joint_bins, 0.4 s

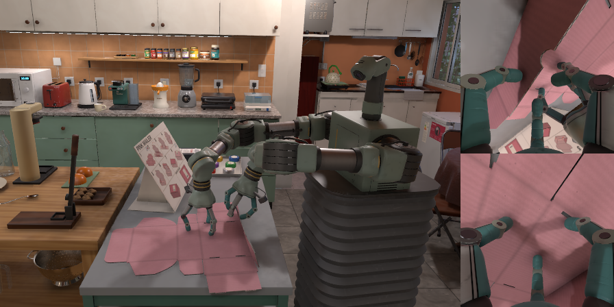R joints 86 13 -99 68 -118 95 26, 587 -66 17, -1 0 -100, -100 -1 1, 84, tips 0 -48 146, 43 28 146, -42 25 146. L joints 97 6 -107 109 -139 92 138, 480 -44 69, 39 -1 -92, 49 85 20, 46, tips 0 30 133, 30 -15 139, -26 -15 132. Torso joints 391. Base. Camera 719 1150 693, -18 -93 -31, -98 18 2

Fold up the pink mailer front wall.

128 128 128 127 128 128 128 146 128 128 129 127 125 128 129 128 128 135 132 141 135 148 136 123 80 128 128 128 126 128 124 128 128 128 128 128 128 128
